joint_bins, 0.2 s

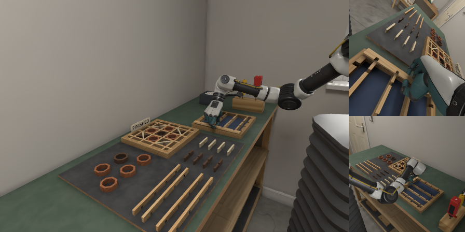R joints 21 39 83 73 -91 -66, 461 -385 24, 0 0 -100, 40 92 0, 6, tips 18 32 106, 18 61 108, 6 44 65, -10 41 58, -22 41 53. Torso joints 396. Base. Camera 476 593 469, 18 -91 -36, -98 -19 -2

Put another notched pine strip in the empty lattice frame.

128 130 132 130 126 132 0 128 128 128 128 128 128 128 128 128 127 129 127 128 129 127 128 128 128 128
